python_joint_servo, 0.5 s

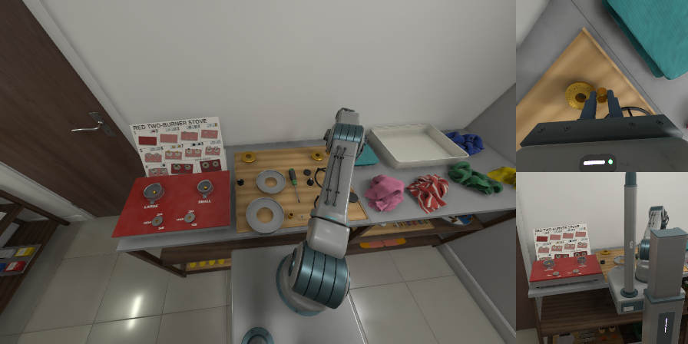R joints 25 69 -7 46 8 65 5, 678 -330 70, 0 1 -100, -59 -81 -1, 19. Torso joints 554. Base. Camera -1 143 760, 63 -5 -78, -9 -100 0
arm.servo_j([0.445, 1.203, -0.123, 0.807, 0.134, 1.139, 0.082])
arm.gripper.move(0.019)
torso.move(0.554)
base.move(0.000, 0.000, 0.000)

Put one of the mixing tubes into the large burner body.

arm.servo_j([0.235, 0.887, -0.094, 1.388, 0.097, 0.875, 0.094])
arm.gripper.move(0.000)
